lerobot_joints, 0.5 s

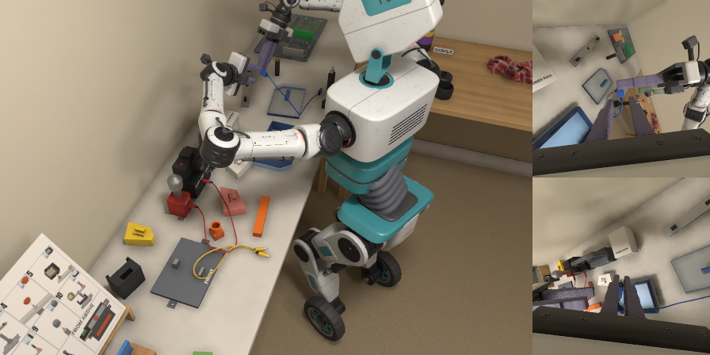R joints 113 14 -95 72 -53 72 -123, 500 77 1045, 0 50 -86, 0 -86 -50, 10. L joints -38 111 48 113 154 -45 27, 454 141 1077, 26 -84 -48, 0 -50 87, 33. Torso joints 276. Base. Camera -542 977 1928, 52 -46 -72, -66 -75 0
{"right_j1.pos": 113.4, "right_j2.pos": 14.0, "right_j3.pos": -94.7, "right_j4.pos": 72.3, "right_j5.pos": -52.7, "right_j6.pos": 72.0, "right_j7.pos": -122.6, "right_grip.pos": 8, "left_j1.pos": -38.1, "left_j2.pos": 111.1, "left_j3.pos": 48.2, "left_j4.pos": 113.0, "left_j5.pos": 153.9, "left_j6.pos": -44.6, "left_j7.pos": 26.6, "left_grip.pos": 26, "t1.pos": 275.9, "forward.pos": 0.0, "left.pos": 0.0, "turn_left.pos": 0.0}

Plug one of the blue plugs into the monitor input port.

{"right_j1.pos": 113.4, "right_j2.pos": 14.0, "right_j3.pos": -94.7, "right_j4.pos": 72.3, "right_j5.pos": -52.7, "right_j6.pos": 72.0, "right_j7.pos": -122.6, "right_grip.pos": 0, "left_j1.pos": -40.8, "left_j2.pos": 113.7, "left_j3.pos": 48.7, "left_j4.pos": 113.6, "left_j5.pos": 154.7, "left_j6.pos": -40.7, "left_j7.pos": 25.7, "left_grip.pos": 26, "t1.pos": 276.0, "forward.pos": 0.0, "left.pos": 0.0, "turn_left.pos": 0.0}
